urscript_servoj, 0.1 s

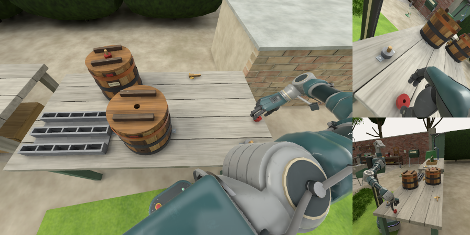R joints 111 107 -135 59 130 -85 -125, 190 -626 53, -1 0 -100, 35 94 -1, 55, tips 15 12 124, 24 82 125, 6 82 125, -10 41 66, -21 39 60. Torso joints 693. Base. Head -31 58. Camera 109 -43 630, 46 -27 -85, -52 -85 0
servoj([1.9361, 1.8681, -2.3506, 1.0306, 2.2647, -1.4895, -2.1855])
rq_move(108)
set_thumb([0.015, 0.012, 0.124])
set_index([0.024, 0.082, 0.125])
set_middle([0.006, 0.082, 0.125])
set_ring([-0.010, 0.041, 0.066])
set_little([-0.021, 0.039, 0.060])
set_torso([0.693])
set_base([0.000, 0.000, 0.0000])
set_head([-0.5479, 1.0084])

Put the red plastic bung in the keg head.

servoj([1.9788, 1.8333, -2.4404, 0.9690, 2.3068, -1.4897, -2.2354])
rq_move(136)
set_thumb([0.015, 0.018, 0.124])
set_index([0.024, 0.076, 0.125])
set_middle([0.006, 0.077, 0.125])
set_base([0.000, 0.000, -0.0002])
